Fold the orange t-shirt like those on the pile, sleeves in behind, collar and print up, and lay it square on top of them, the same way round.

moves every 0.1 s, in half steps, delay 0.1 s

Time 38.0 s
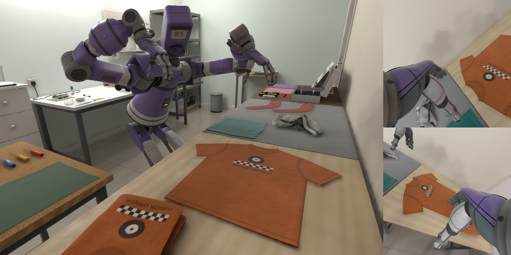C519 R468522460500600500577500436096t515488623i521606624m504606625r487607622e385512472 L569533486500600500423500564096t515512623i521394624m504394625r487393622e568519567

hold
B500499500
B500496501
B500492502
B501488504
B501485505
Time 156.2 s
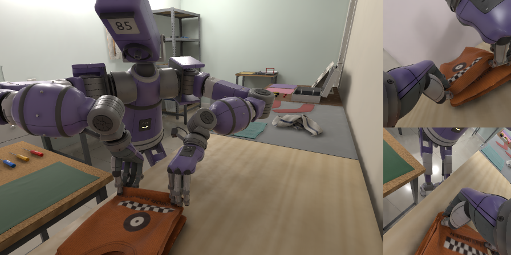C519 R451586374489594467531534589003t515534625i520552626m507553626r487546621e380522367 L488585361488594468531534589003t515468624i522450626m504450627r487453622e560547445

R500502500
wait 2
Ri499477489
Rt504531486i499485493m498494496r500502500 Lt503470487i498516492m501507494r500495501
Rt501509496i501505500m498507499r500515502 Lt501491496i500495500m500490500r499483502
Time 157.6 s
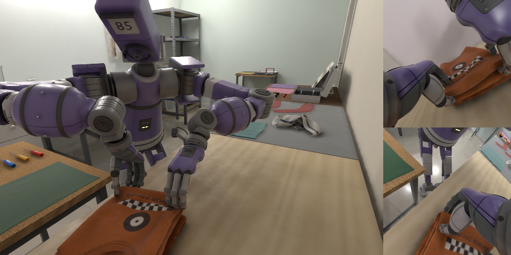C519 R451586374489594468531534589036t515521624i521573626m504572625r487573622e380523367 L488586361488594468531534589037t515479625i521428626m504428626r487427621e560547446

R503498510505500498500e498494499 L502498507505500498500
R503498508507500498500 L503498510505500498500
R503498508507500498500 L503498510508500497500
R503498508507500498500 L503498508508500497500
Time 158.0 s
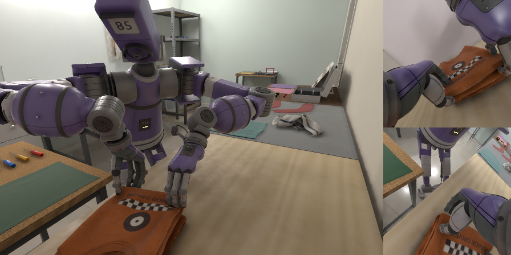C519 R451586376490595472532530590035t515522624i521572626m504572625r487573621e380522367 L489585363490595472532530590036t515479624i521428626m504428626r487427621e561544445

R503498510505500498500 L503498508507500498500
R503498510505500498500 L505498510505500498500
R505496510505502498500 L505498510505500498500
R505496510505502498500 L503496510505500498500
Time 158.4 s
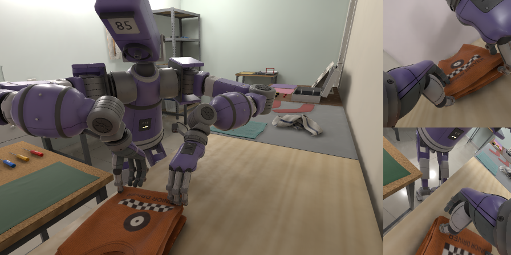C519 R452585378492597476532526591035t515522624i521572626m504572625r487573621e379523367 L489585365492597476532525591036t515479624i521428626m504428626r487427621e561542445

R503496510505500498500 L503496510505500498500
R503496510 L505494510
R505492510503500499500 L505492509503500499500
R505490510503500499500 L503490508504500500500
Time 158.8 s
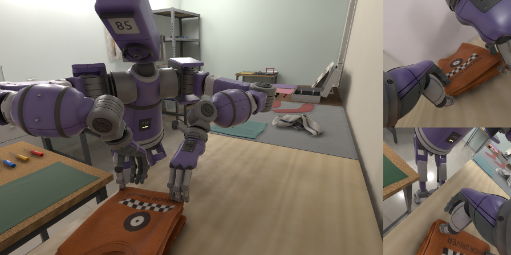C519 R453584380493597479533523592035t515522624i521572626m504572625r487573621e380523367 L490584367493598479533522592036t515479624i521428626m504428626r487427621e562540446

R503484508 L503484508
R503478508 L503478510
R503470510 L503470508e508478507
R503464510 L503466508e508474507
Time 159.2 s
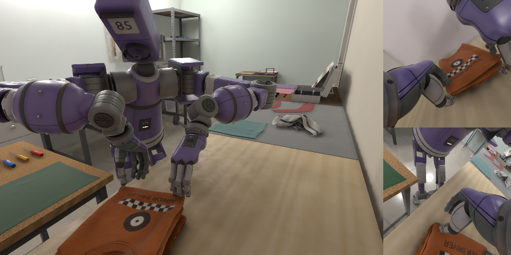C519 R454580382493598480533521592035t515522624i521572626m504572625r487573621e380521367 L491580369493598481533520592036t515479624i521428626m504428626r487427621e563537447

R502462507 L503462508e506472507
R503460508502500501500 L503460508e506472507
R502472505 L503470503
hold
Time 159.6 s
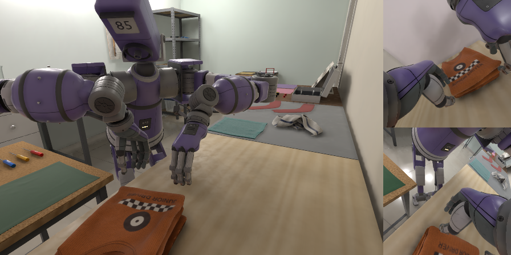C519 R454572384493598480533521592035t515522624i521572626m504572625r487573621e380518367 L491572371493598481533520592036t515479624i521428626m504428626r487427621e564532448

R500498500
hold
Rt500498500i500502500m500502500r500502500 L500500500t500502500i500498500m500498500r500498500
R501492498500502500500t500492500i500508500m500507500r500508500 L504490500t500508500i500492500m500493500r500492500
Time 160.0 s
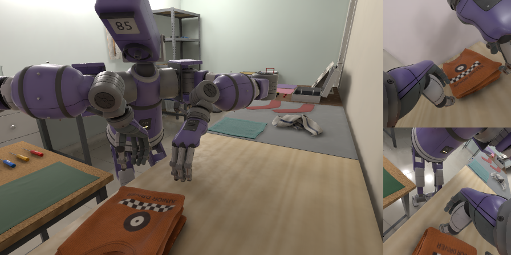C519 R454572384493598480533521592036t515522624i521572626m504572625r487573621e380518367 L492572371493598481533520592036t515479624i521428626m504428626r487427621e564531448

R503482499500504500500t500487500i500513500m500513500r500513500 L507480498503502499500t500513500i500487500m500487500r500487500
R504472500498506499500t500484500i500516500m500516500r500516500 L510468497505504498500t500516500i500484500m500484500r500484500
R504468501497506501500t500485500i500514500m500515500r500514500e501482503 L512462498506506496500t500515500i500486500m500485500r500486500
R504464500499506502500m500509500r500509500e503476503 L514456497506506496500
